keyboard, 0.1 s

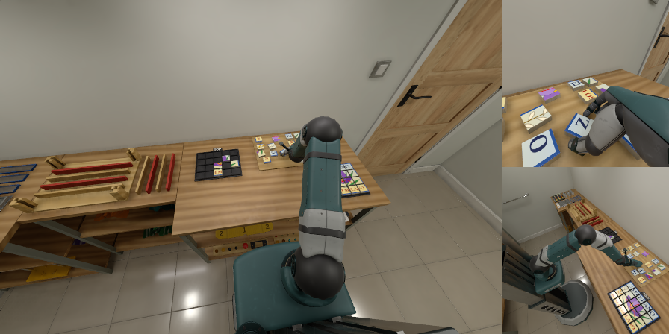R 213 769 743, -41 81 41, 71 0 70, 31, tips 15 15 124, 15 78 125, 7 43 66. Base. Head -8 51. Camera 796, 0 78 63, 100 0 0

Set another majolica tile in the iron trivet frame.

> r1 z3 thumb 0 -2 0 index 0 3 0
